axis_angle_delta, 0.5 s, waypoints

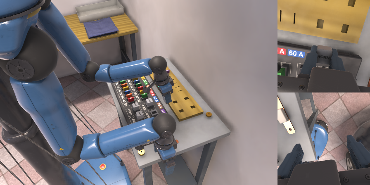R 363 -284 67, 0 0 -100, 0 -100 0, 94. L 515 -1 89, 22 0 -98, 0 -100 0, 28. Base. Camera 188 -635 806, 20 70 -69, 94 -34 -7

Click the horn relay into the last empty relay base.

right position: 0.0 0.0 0.0
left position: -7.6 -2.4 -0.2; rotation: -0.13 0.77 -0.63 0.8; gripper: 0.0
base: 0.0 0.0 0.0
